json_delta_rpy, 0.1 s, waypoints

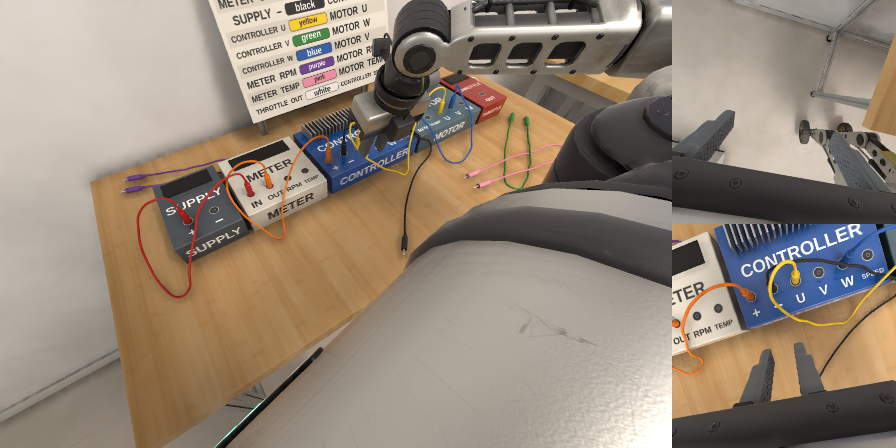R 352 -378 146, 30 -9 -95, -27 -96 0, 25. L 294 429 216, 20 -3 -98, -15 -99 0, 110. Base. Head -43 54. Camera 94 -49 477, 43 -39 -81, -68 -73 0

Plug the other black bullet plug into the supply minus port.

{"right": {"position": {"x": -21.1, "y": -0.1, "z": -9.1}, "rotation": {"roll": 3.2, "pitch": 10.9, "yaw": -7.3}}, "left": {"position": {"x": 0.0, "y": -0.1, "z": 0.0}, "rotation": {"roll": 0.1, "pitch": 0.2, "yaw": 0.5}}, "head": {"pan": 0.6, "tilt": -0.2}}
